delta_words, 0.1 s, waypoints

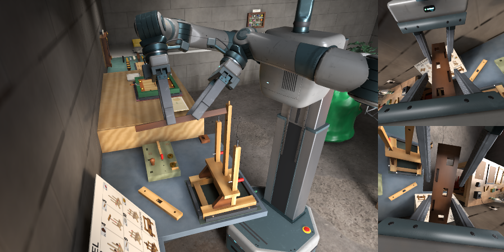R -63 334 608, 17 88 -44, 17 -47 -87, 60. L 5 327 623, -62 63 -47, -17 47 87, 84. Base. Camera 759, -1 50 86, 100 3 0

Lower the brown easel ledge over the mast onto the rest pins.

R right 0 tipaway 0 close 10 L right 0 tipaway 0 close 40 B500500500
